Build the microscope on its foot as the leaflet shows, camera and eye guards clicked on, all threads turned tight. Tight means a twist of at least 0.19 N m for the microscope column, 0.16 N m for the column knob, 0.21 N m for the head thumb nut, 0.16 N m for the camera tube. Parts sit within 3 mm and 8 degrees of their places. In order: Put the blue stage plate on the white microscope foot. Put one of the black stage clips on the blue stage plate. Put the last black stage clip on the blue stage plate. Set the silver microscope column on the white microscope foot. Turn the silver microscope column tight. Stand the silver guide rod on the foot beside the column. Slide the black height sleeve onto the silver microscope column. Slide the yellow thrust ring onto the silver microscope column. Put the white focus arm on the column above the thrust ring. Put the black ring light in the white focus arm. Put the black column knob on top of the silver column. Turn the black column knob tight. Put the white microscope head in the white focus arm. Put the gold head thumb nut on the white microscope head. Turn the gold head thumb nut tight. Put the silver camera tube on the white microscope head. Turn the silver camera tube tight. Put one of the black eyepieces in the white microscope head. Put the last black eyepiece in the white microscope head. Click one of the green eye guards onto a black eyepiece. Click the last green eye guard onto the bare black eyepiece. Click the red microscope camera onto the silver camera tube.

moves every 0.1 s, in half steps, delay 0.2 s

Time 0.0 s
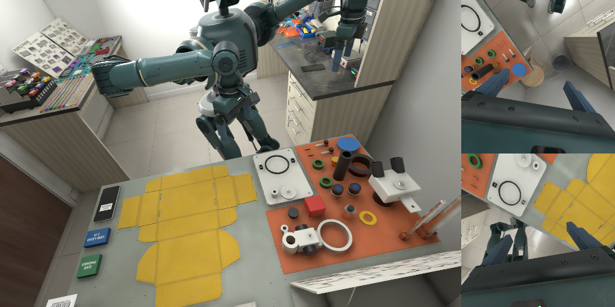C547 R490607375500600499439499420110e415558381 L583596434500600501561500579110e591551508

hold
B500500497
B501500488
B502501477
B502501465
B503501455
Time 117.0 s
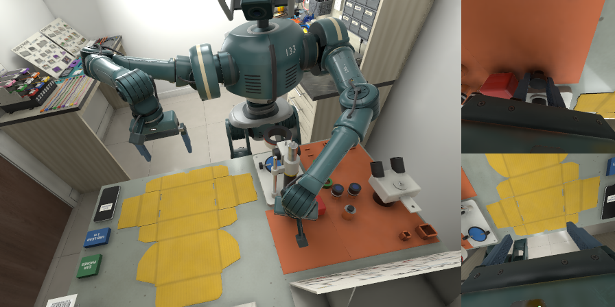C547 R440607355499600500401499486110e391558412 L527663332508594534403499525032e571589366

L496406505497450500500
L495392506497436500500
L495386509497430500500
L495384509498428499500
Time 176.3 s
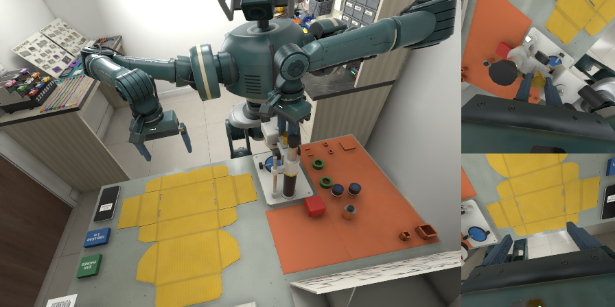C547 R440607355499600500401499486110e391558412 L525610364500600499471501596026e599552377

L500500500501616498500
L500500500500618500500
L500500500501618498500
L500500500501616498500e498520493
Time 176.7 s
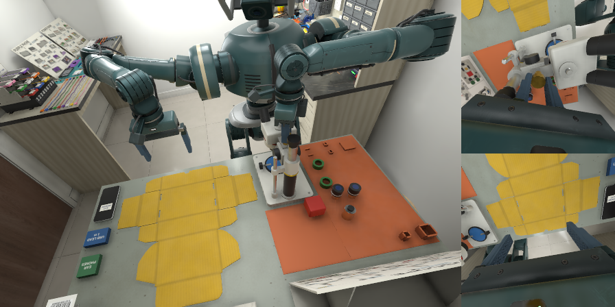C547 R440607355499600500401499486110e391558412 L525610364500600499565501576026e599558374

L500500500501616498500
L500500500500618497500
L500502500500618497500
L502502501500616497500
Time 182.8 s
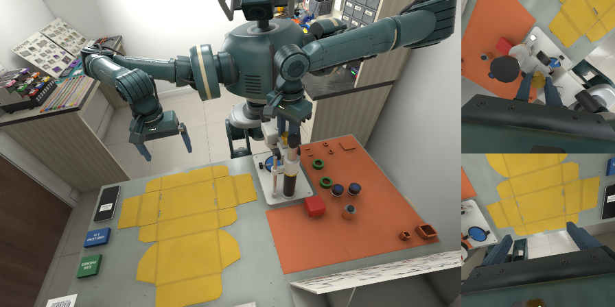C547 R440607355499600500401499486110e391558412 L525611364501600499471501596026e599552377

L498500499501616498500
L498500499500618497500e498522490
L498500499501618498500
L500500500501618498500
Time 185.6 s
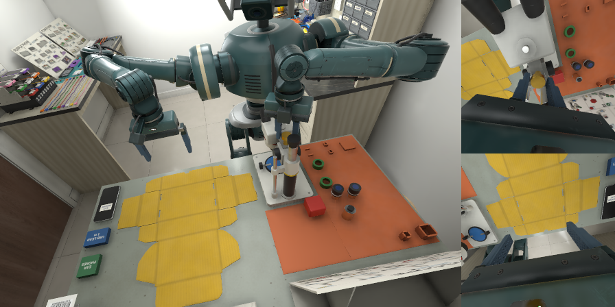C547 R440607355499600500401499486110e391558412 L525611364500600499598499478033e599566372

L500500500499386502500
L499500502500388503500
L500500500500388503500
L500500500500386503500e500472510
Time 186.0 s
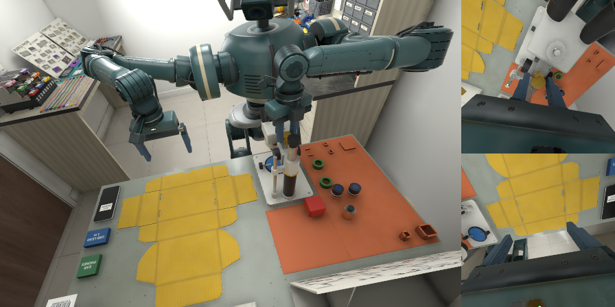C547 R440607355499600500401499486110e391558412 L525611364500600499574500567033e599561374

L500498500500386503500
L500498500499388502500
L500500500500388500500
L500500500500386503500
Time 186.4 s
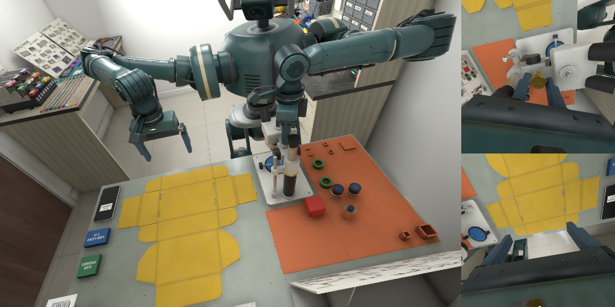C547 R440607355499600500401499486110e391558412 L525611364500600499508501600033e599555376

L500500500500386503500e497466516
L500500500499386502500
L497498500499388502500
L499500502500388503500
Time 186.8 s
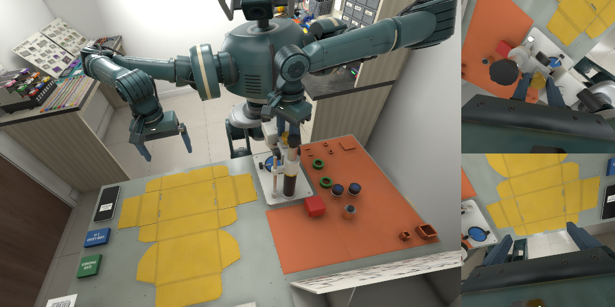C547 R440607355499600500401499486110e391558412 L525611364500600499422501563033e598548379

L500500500500388503500
L500500500500388500500
L500500500500412500484e489470517
L500500500500458500500
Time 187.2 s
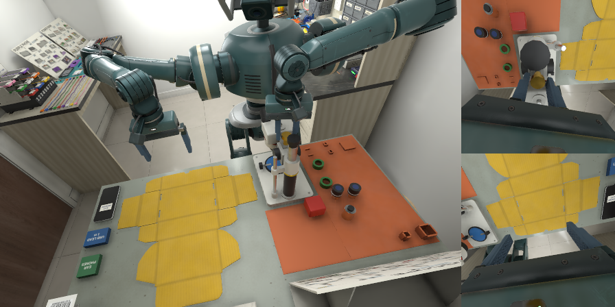C547 R440607355499600500401499486110e391558412 L525611364501600499401501486033e596542382

hold
hold
L497500500500526500500
L500500500500570500500
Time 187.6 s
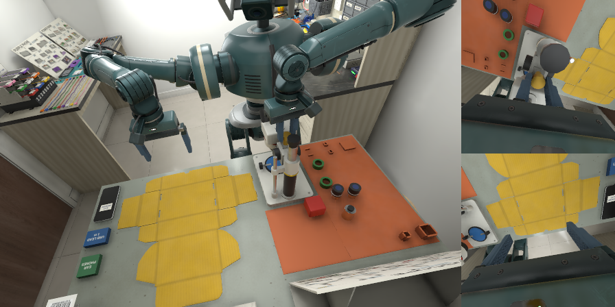C547 R440607355499600500401499486110e391558412 L525611364501600499403501475026e596540383

L500500500500600500500
L500500500501610498500
L500500500501612498500
L500500500501610498500e506526487
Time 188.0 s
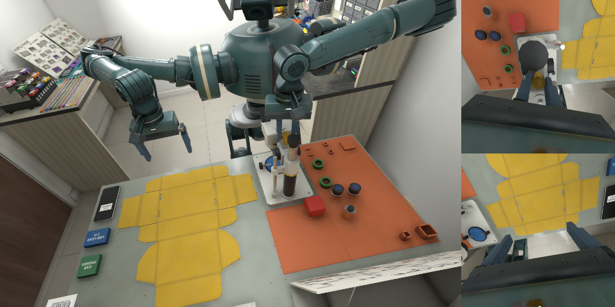C547 R440607355499600500401499486110e391558412 L525611364501600499408501540026e598546380

L500500500501610498500
L500500500500610497500
L500500500500610497500
L501500498500612497500
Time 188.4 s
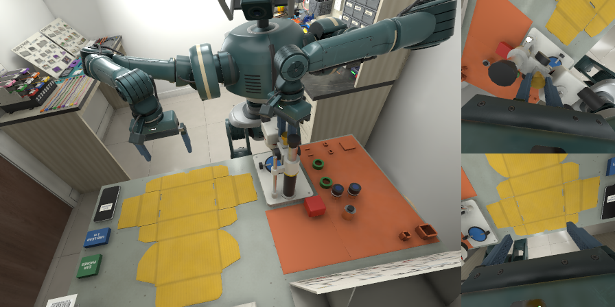C547 R440607355499600500401499486110e391558412 L525611364500600499468501595026e599552377

L501500498500612497500
L501500498500610497500e501520493
L501500498500610497500
L501500498500610497500
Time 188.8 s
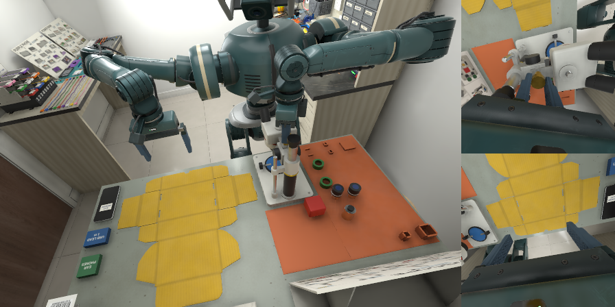C547 R440607355499600500401499486110e391558412 L525611364500600499549501587026e599559374

L501500498500612497500
L501500498500612497500
L501500498500610497500e497516495
L501500498500612497500
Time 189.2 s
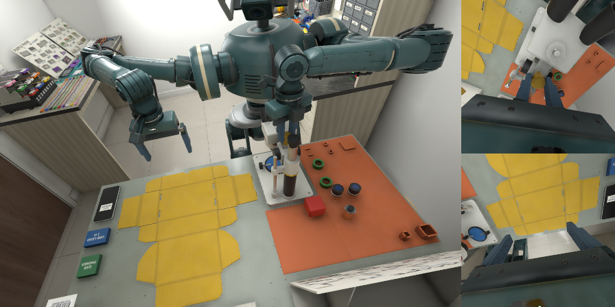C547 R440607355499600500401499486110e391558412 L525611364500600499598500522026e599564373

L500500497500586497500
L498500499501544498500
hold
hold
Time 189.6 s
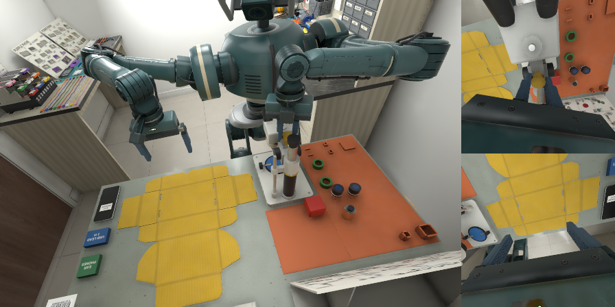C547 R440607355499600500401499485110e391558412 L525611364501600499593499464026e599567372

L496502499500552500500
L496502499500592500500
L496502502500568500500
L497502503500526500500
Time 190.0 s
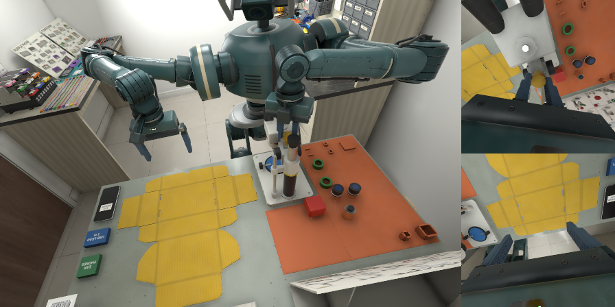C547 R440607355499600500401499486110e391558412 L525611363501600499576499435027e598569371

hold
hold
L499500502500502500510
L499500502500502500508
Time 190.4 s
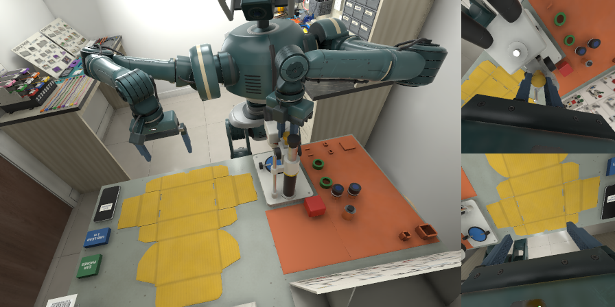C547 R440607355499600500401499486110e391558412 L525611363500600499569499428026e598570371

L499500502
hold
hold
hold
L500476500e499478504
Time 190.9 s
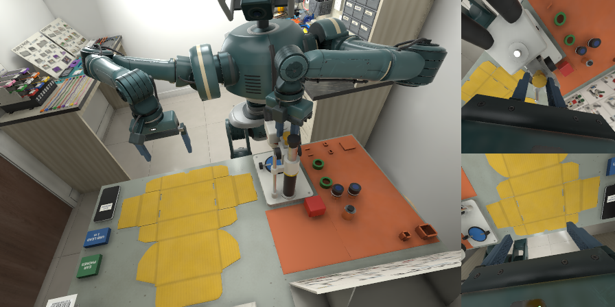C547 R440607355499600500401499486110e391558412 L525611364500600499568499427034e598570371

L504456501500496500500e503452512
L524462502500476500500e524450522
L551482500499450502500e550472527
L574498498499428502500e569490532
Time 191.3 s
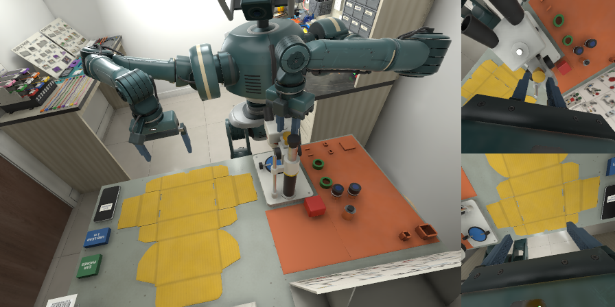C547 R439607355500600500401500486110e391558412 L528604364501600499577499436034e600562374

L583508495502414501505e575498537
L578524486502408501500
L567542477502408501505
L559558465502406501500
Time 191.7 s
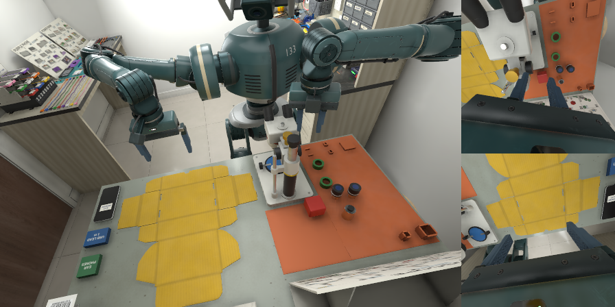C547 R440607355500600500401499486110e391558412 L545608362500600499600500496043e615561381

L552564460500406500504
L549568458500408500500e529524515
L549568458500408500500e524520514
L548568453500406500500
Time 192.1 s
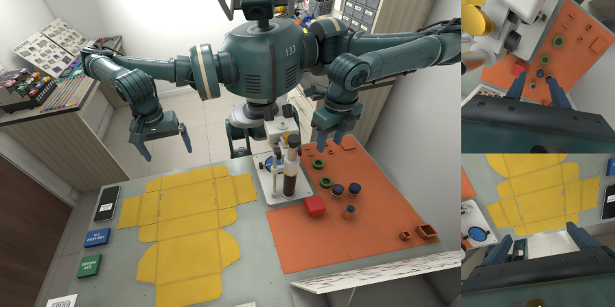C547 R440607355500600500401499486110e391558412 L555620354500600500584500555047e624567385

L543566450499408502500
L531564443499408502500
L521560435500408500500
L513554433500412500500
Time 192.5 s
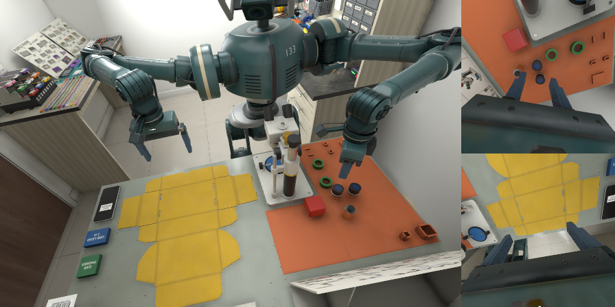C547 R440607355499600500401499486110e391558412 L564635343500600500528500596047e626574386

L509550438498420499500
L506538451498440499500
L503528467499460502500
L501522483499478502500
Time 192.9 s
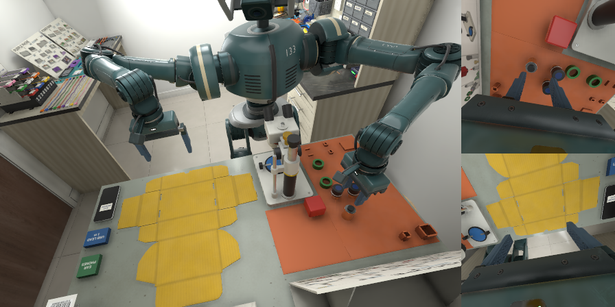C547 R440607355499600500401499486110e391558412 L567646329500600501467499595047e621579381

L499518494
L500512500
L500504500
hold
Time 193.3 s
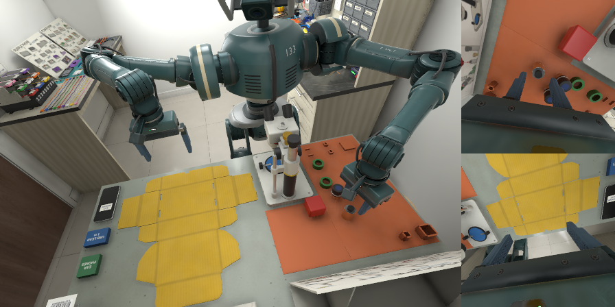C547 R440607355499600500401499486110e391558412 L567650328500600500461499592047e620581380

hold
L498516499
L498534499
L499546502e495516496
L499546502e494512495
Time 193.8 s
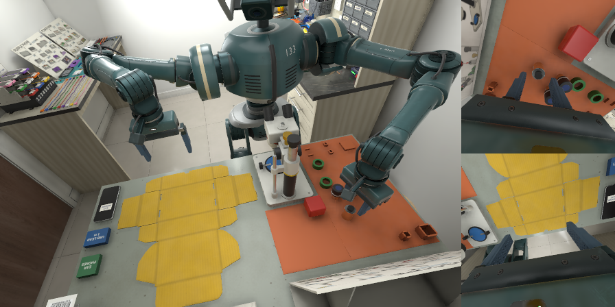C547 R440607355499600500401499486110e391558412 L567652328500600500462500592047e619583380

L500536500e494512495
Re500502500 L500524500e498514499
L500512500
hold
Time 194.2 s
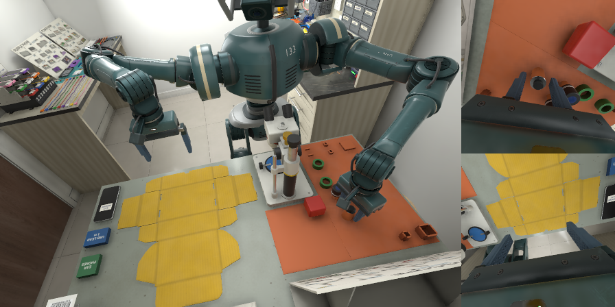C547 R440607355499600500401499486110e391558412 L567661328500600500462499592047e618586379

hold
L500500500500500500460
L500500500500500500460
L500498500500500500460
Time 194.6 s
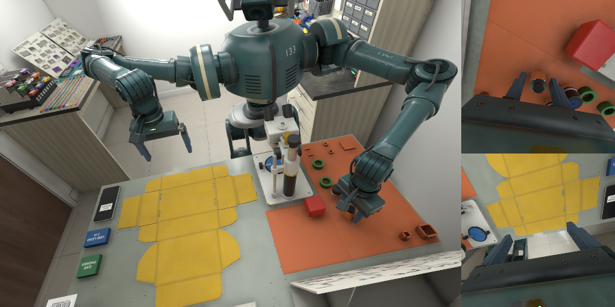C547 R440607355499600500401499486110e391558412 L567662328500600500462500592046e618586379

hold
L500500500
hold
hold
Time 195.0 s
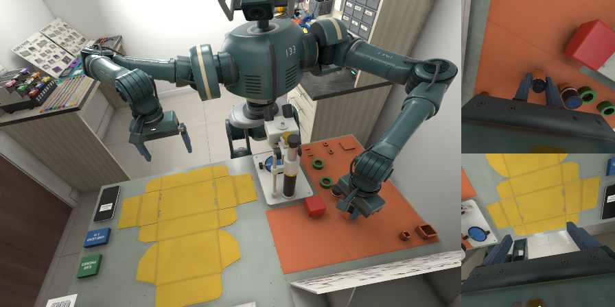C547 R440607355499600500401499486110e391558412 L567662328500600500462500592028e618586379

hold
L499474502500498500500
L499448507500490500500
L498422524500466500500
L498408544500440500500
L499396556500426500500
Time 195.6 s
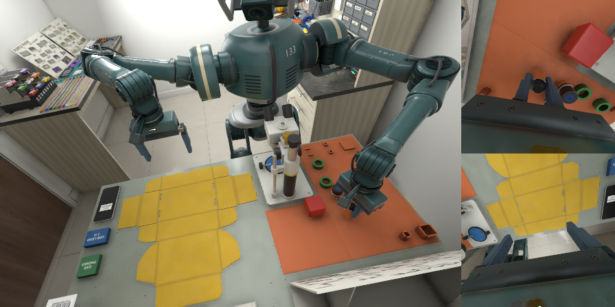C547 R440607355499600500401499486110e391558412 L566654329500600500456500590028e621581381

L497392562500420500500
L493392563500418500500e519436531
L486398566502418501500
L471408572502418501500
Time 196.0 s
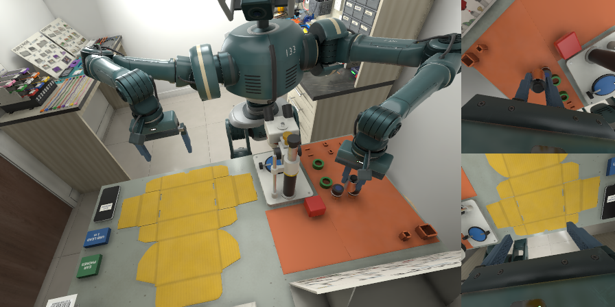C547 R440607355499600500401499486110e391558412 L566632341500600499415501552028e627569388

L457418576502418501500
L442428582502418501500
L431436583502418501500e465432502
L423444580502418501500
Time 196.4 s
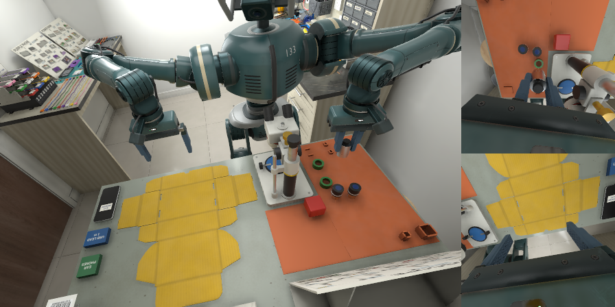C547 R440607355499600500401499486110e391558412 L557610359500600499401500486028e626557391

L416452573502418501500
L404468559502418501500
L398484544502424501500
L411496528502438501500
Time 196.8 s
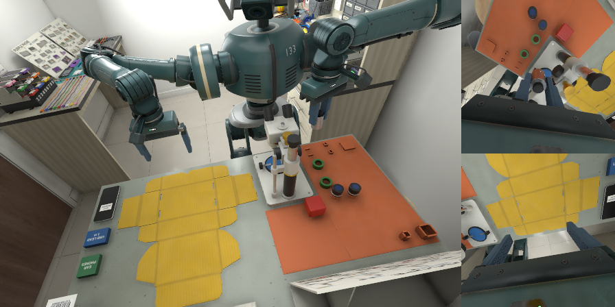C547 R440607355499600500401499486110e391558412 L542601373501600499423500437028e613542390

L435502517500456503500
L463510508500476503500
L486514502
L497512500500498500500
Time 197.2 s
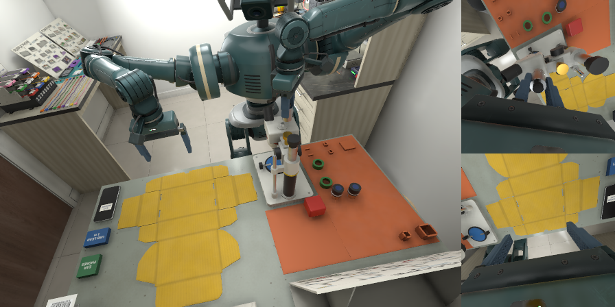C547 R440607355499600500401499486110e391558412 L525601379501600499455500411028e599535388

hold
hold
hold
L501504498
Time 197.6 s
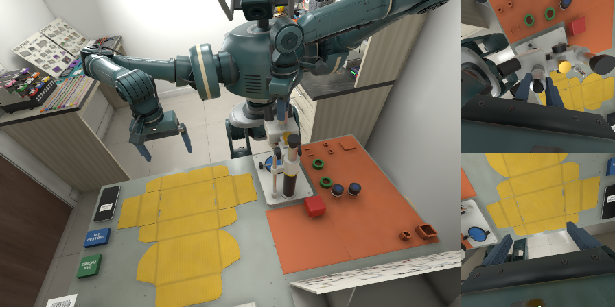C547 R440607355499600500401499486110e391558412 L525602379501600499456500410028e598535388

L500510497
L498512499
L500512500
L500510500
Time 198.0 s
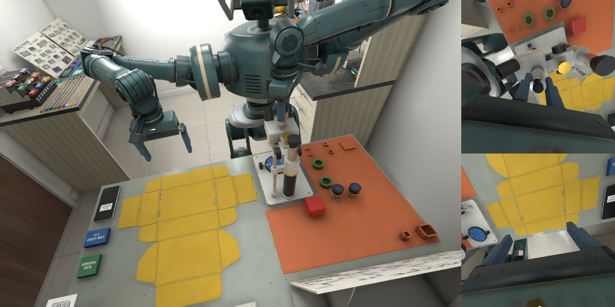C547 R440607355499600500401499486110e391558412 L525604378501600499456500410028e598536387

L500510500
hold
hold
L500506500500548500500
L500506500500596500500
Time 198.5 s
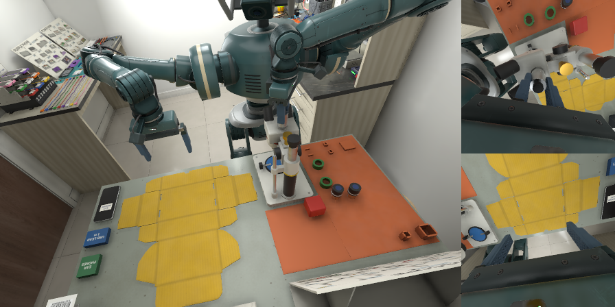C547 R440607355499600500401499486110e391558412 L525605379501600499456500410028e598536387

L500506500501612498500e506536477
L500506500500614497500
L500506500501614498500
L501506498501614498500
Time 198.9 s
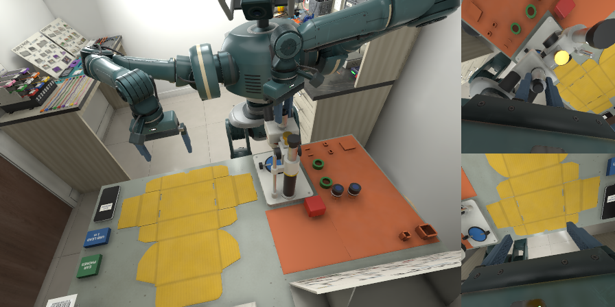C547 R440607355499600500401499486110e391558412 L525605379501600499410500456028e599543382

L501506498500614497500
L501506498500614497500
L501504498501616498500
L501504498501616496500
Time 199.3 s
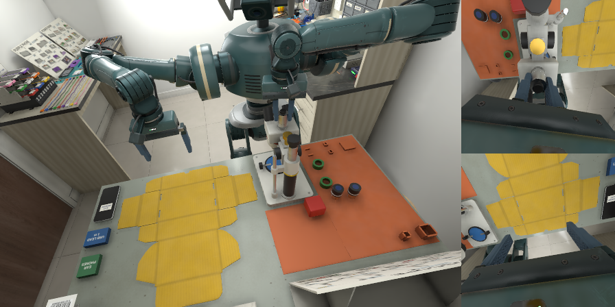C547 R440607356499600500401499486110e391558412 L525605379500600499408501539028e600552378

L501504498501614496500
L503504500501614496500e497528488
L503504500500614497500
L503504497501614496500
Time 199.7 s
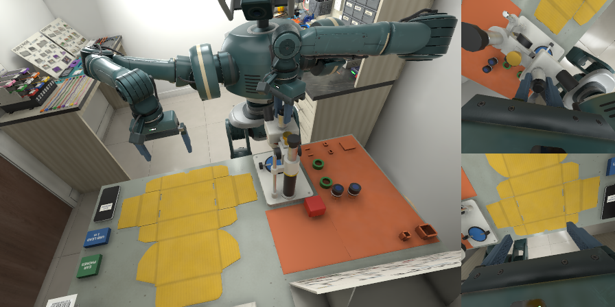C547 R440607355499600500401499486110e391558412 L525605379500600499480501598028e599559374

L501504498501614496500e497512495
L503504497500614497500e498502499
L503504497500614497500e500500500
L503504497498614496500e497498500
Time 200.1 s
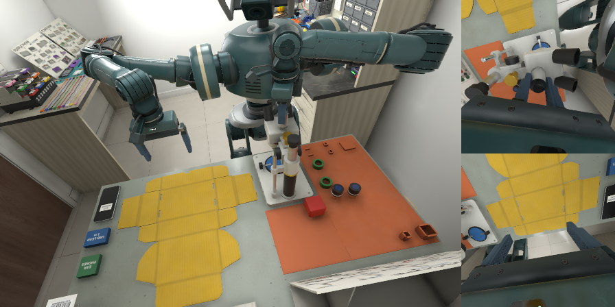C547 R440607356499600500401499486110e391558412 L525605379500600499551501586028e599563373

L503504497498616496500e497506497
L503504497500616497500e500500500
L503504497500614497500e498502499
L500504497498614496500e499492502
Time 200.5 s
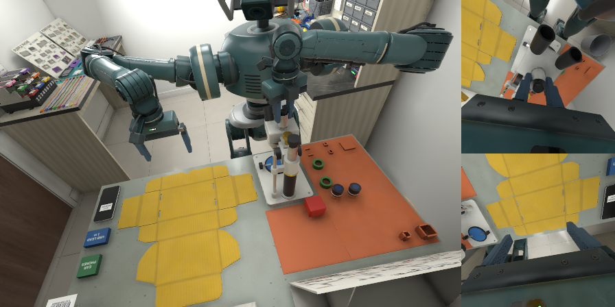C547 R440607356499600500401499486110e391558412 L525605379500600500598500517028e599563373

L500504497500614497500e497498500
L500504497500614497500e500500500
L500504497498614499500e500500500
L500504497498608499500
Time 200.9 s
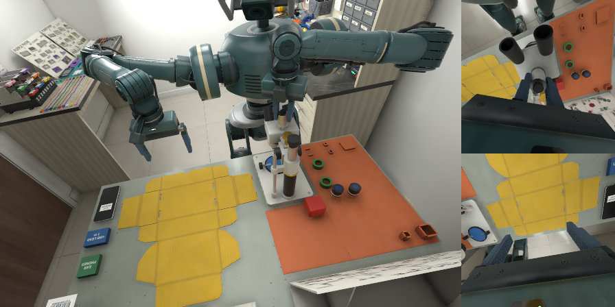C547 R440607356499600500401499486110e391558412 L525605379500600500578499437028e598563373

L500504497498568499500
hold
hold
hold
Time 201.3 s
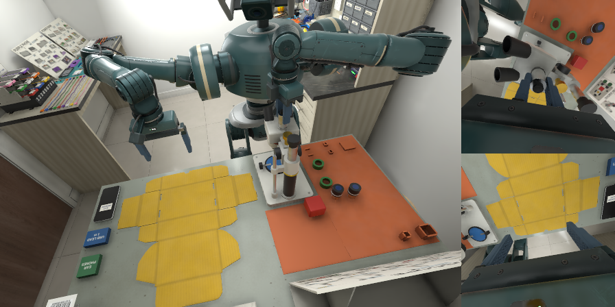C547 R440607355499600500401499486110e391558412 L525606379501600500528499404028e598564372

L500504497500502500510
L501504498500502500508
hold
hold
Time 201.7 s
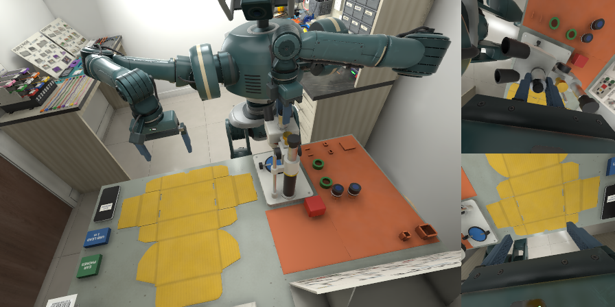C547 R440607355499600500401499486110e391558412 L525606379501600500527500404036e598565372

L500498500497474500500
L498498499499428502500e504476508
L500500500499396502500
L500500500499386502500
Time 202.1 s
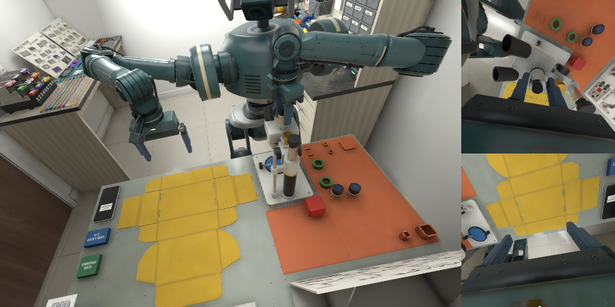C547 R440607355499600500401499486110e391558412 L525606379500600499550499413036e599563373

L500500500500384503500e503464515
L500498500500384503500
L500498500499384502500
L500500500499384502500e502464517
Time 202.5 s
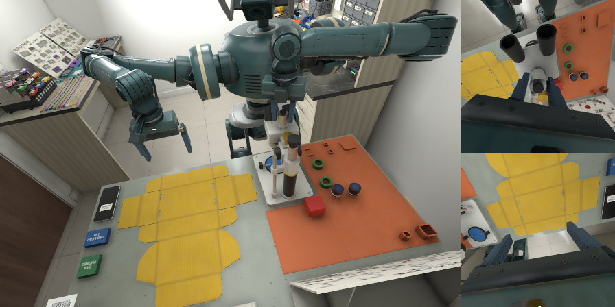C547 R440607355499600500401499486110e391558412 L525606379501600499598499482036e600555376

L500500500500384503500
L500500500500386503500
L500500500499386502500e497460523
L499498502499386502500
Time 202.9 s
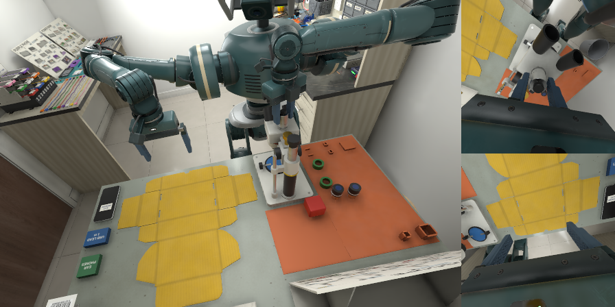C547 R440607355499600500401499486110e391558412 L525606378501600499570500572036e600548380

L499498502500384503500
L500500500500384503500e494460526
L498500499499384502500
L497500500499386502500
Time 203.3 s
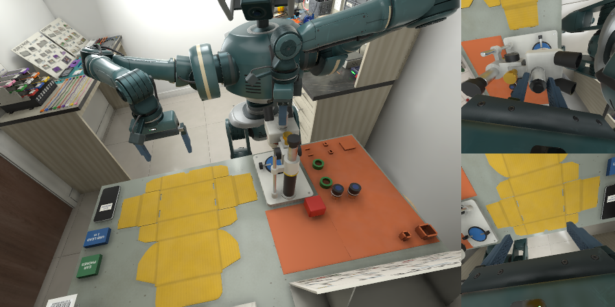C547 R440607355499600500401499486110e391558412 L525606378501600500489501599036e599539385

L499500502499386502500e488460534
L500498500499386502500
L500498500499386502500
L499500502499386502500e479458539
